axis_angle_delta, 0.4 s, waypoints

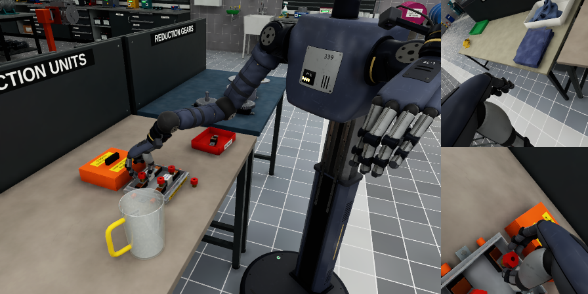R 568 -329 62, 0 -1 -100, 82 -58 0, 32, tips 15 23 125, 24 70 126, 7 70 125, -10 41 64, -22 40 58. L 438 370 447, 0 0 -100, -100 0 0, 96, tips 15 12 123, 21 -106 124, 4 -106 125, -13 -107 122, -28 -104 102. Base. Camera 864 549 659, -51 -71 -48, -82 58 2

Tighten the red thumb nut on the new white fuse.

right position: -0.1 0.1 0.0; rotation: 0.01 0.00 1.00 49.0; gripper: 3.1; thumb: 0.0 -0.1 0.0; index: 0.0 0.0 0.0; middle: 0.0 0.0 0.0; ring: 0.0 0.0 0.1; little: 0.0 0.0 0.2
left position: 0.1 0.0 0.0; rotation: 0.95 -0.11 0.29 0.1
base: 0.0 0.0 0.0
